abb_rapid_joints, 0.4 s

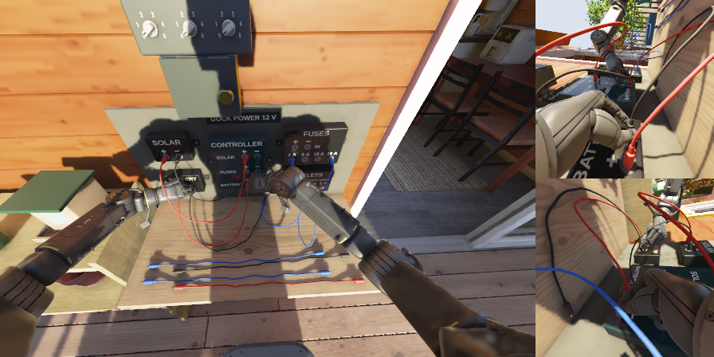R joints 39 16 -46 87 37 -52 -56, 608 1 126, 66 -7 -75, 8 100 -2, 0, tips 7 40 104, 15 37 104, 5 40 55, -9 36 47, -18 35 43. L joints 41 48 -54 64 -30 47 38, 611 249 112, 69 -36 -62, 9 90 -43, 2, tips 16 -29 104, 15 -48 106, 6 -38 53, -9 -36 47, -18 -35 43. Torso joints 687. Base. Camera 133 -3 654, 70 -4 -71, -6 -100 0
T_ROB_R: MoveAbsJ [38.6,15.6,-45.8,87.2,36.5,-51.9,-55.5], vmax, fine, tool0;
T_ROB_R: g_MoveTo 0.0;
T_ROB_R: Set_thumb [6.7,40.0,103.8];
T_ROB_R: Set_index [15.1,37.4,103.6];
T_ROB_R: Set_middle [5.1,39.5,55.1];
T_ROB_R: Set_ring [-8.8,36.0,46.9];
T_ROB_R: Set_little [-18.2,34.7,42.8];
T_ROB_L: MoveAbsJ [41.1,47.9,-54.2,63.9,-30.3,47.4,37.8], vmax, fine, tool0;
T_ROB_L: g_MoveTo 1.8;
T_ROB_L: Set_thumb [15.6,-28.8,103.9];
T_ROB_L: Set_index [14.8,-48.2,106.0];
T_ROB_L: Set_middle [5.5,-38.1,52.5];
T_ROB_L: Set_ring [-9.0,-35.8,46.9];
T_ROB_L: Set_little [-18.3,-34.7,42.9];
Set_torso [687.4];
Set_base [0.0,0.0,0.0];

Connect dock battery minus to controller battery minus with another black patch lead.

T_ROB_R: MoveAbsJ [38.4,15.8,-45.8,87.9,36.3,-52.2,-55.2], vmax, fine, tool0;
T_ROB_R: Set_thumb [14.8,62.9,94.3];
T_ROB_R: Set_index [18.0,19.7,93.8];
T_ROB_R: Set_middle [5.2,38.2,55.0];
T_ROB_R: Set_ring [-9.0,36.2,46.5];
T_ROB_R: Set_little [-17.9,34.7,42.8];
T_ROB_L: MoveAbsJ [39.6,50.6,-55.0,70.2,-30.3,39.6,42.1], vmax, fine, tool0;
T_ROB_L: g_MoveTo 0.0;
T_ROB_L: Set_thumb [15.8,-47.8,96.9];
T_ROB_L: Set_index [18.1,-26.3,96.0];
T_ROB_L: Set_middle [5.5,-38.2,52.1];
T_ROB_L: Set_ring [-9.1,-36.0,46.6];
T_ROB_L: Set_little [-17.6,-34.0,43.0];
Set_base [0.2,0.1,0.0];
